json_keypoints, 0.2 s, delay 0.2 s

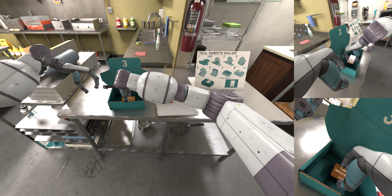R 765 142 48, 2 -1 -100, 100 5 2, 49, tips 21 19 153, 30 89 155, 6 90 154. L 715 337 171, -29 -31 -91, -73 68 0, 41, tips 21 -27 154, 29 -88 155, 6 -89 154. Base. Head 0 42. Camera 204 0 549, 74 0 -67, 0 -100 0
{"right": {"points": [762.8, 143.0, 168.3, 730.6, 140.6, 47.6, 799.9, 144.3, 49.0], "thumb": [20.5, 19.4, 153.4], "index": [29.5, 88.7, 155.0], "middle": [5.9, 89.7, 154.4]}, "left": {"points": [749.1, 373.3, 279.6, 692.6, 357.4, 170.5, 737.1, 315.7, 170.6], "thumb": [21.4, -27.2, 153.6], "index": [29.5, -88.1, 154.8], "middle": [5.7, -89.0, 154.2]}, "base": [0.0, 0.0, 0.000], "head": [0.001, 0.733]}

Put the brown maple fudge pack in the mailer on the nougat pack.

{"right": {"points": [762.8, 142.7, 168.4, 726.9, 140.0, 47.6, 803.7, 144.1, 49.2], "thumb": [20.3, 14.3, 153.4], "index": [29.6, 93.5, 155.1], "middle": [5.9, 94.0, 154.5]}, "left": {"points": [749.1, 373.3, 279.5, 692.6, 357.4, 170.5, 737.1, 315.8, 170.5], "thumb": [21.4, -27.4, 153.6], "index": [29.5, -88.3, 154.9], "middle": [5.7, -88.4, 154.2]}, "base": [0.1, -0.2, 0.000]}
